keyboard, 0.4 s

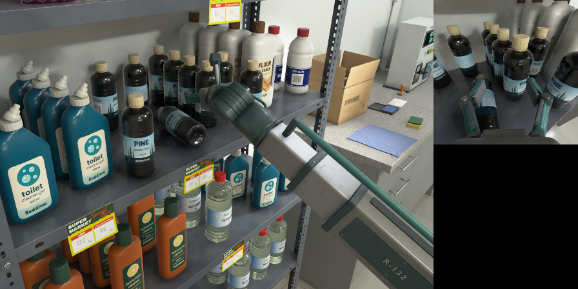R -23 368 989, -30 26 92, 95 -4 32, 78. Base. Camera 1756, 2 46 89, 100 -3 0

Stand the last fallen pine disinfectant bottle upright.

> a42 f21 s7 k17 q7 l13
